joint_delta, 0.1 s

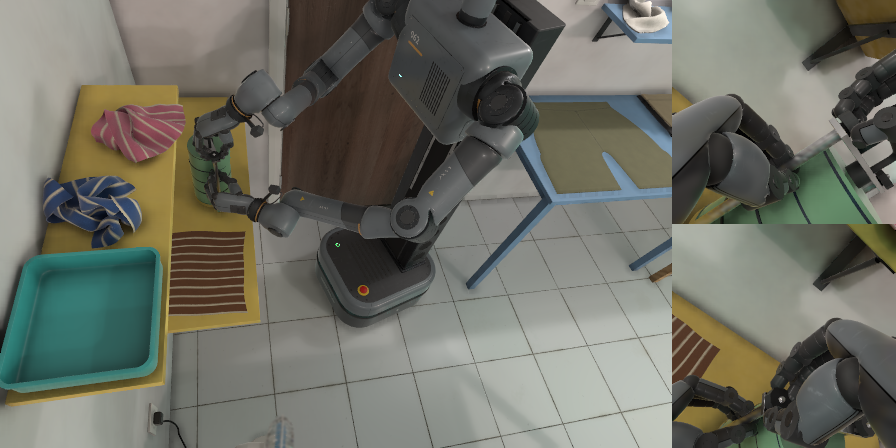R joints 30 16 -31 101 -4 -94 58, 618 -118 235, 6 -1 -100, 94 -35 6, 15, tips 17 29 123, 25 62 124, 6 59 124, -14 43 56. L joints 42 22 -75 68 67 26 76, 618 -121 151, 2 -100 1, -100 -2 -1, 0, tips 17 -41 123, 24 -53 125, 6 -51 124, -13 -55 121. Torso joints 717. Base. Camera 768 619 1026, -36 -45 -82, -88 45 14

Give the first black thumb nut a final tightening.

R496502503501500499500485t506526490i499486495m500485492r500500500 L497490507496505493490500t504476489i498519491m500498501r500505498 B500500500
